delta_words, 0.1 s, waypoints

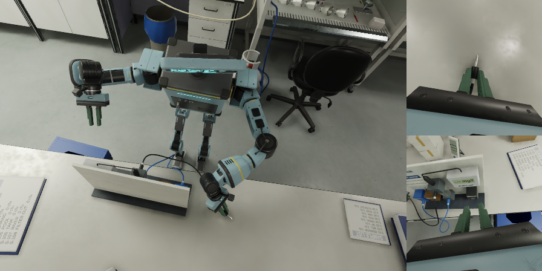R -370 803 522, 1 76 -66, -100 1 0, 20. L 210 1101 244, 45 80 -39, -64 -1 -76, 15. Base. Camera 1123, 8 85 52, 100 -10 0

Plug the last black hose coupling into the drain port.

R up 1 L up 65 away 10 cw 10 close 15
